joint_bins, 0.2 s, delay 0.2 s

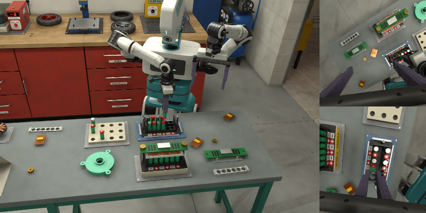R joints 128 3 -109 91 -51 76 -36, 381 44 168, 0 0 -100, -93 -38 0, 20. L joints 155 28 -133 70 141 -107 28, 436 251 395, 0 0 -100, 0 -100 0, 128. Torso joints 336. Base. Camera 1633 279 1094, -80 -17 -58, -23 97 4

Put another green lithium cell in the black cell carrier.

120 124 121 132 120 117 133 24 128 129 128 128 128 128 128 255 128 128 128 128
